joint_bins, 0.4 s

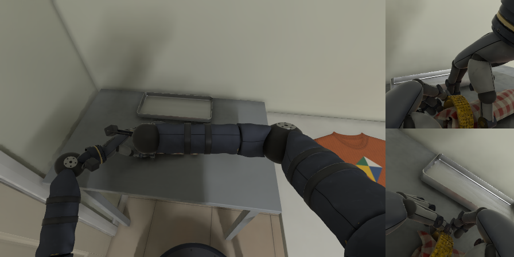R joints 61 2 -88 92 23 -91 100, 495 112 28, 3 12 -99, 98 -18 1, 78, tips 15 0 124, 23 93 125, 6 92 125, -10 41 64, -21 39 58. L joints -3 13 7 105 74 -62 -23, 483 149 24, 10 -72 -69, -88 26 -39, 50, tips 21 -25 127, 25 -95 127, 2 -85 129, -13 -91 121, -28 -92 108. Torso joints 699. Base. Camera 125 -2 583, 61 -2 -79, -4 -100 0

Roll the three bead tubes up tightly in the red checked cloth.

133 149 124 149 135 125 120 207 128 128 128 128 128 128 128 128 128 128 127 129 128 128 128 128 128 128 128 128 128 128 94 128 128 128 128 128 128 128 128 128 128 128 128 128 128 128 128 128 128 128
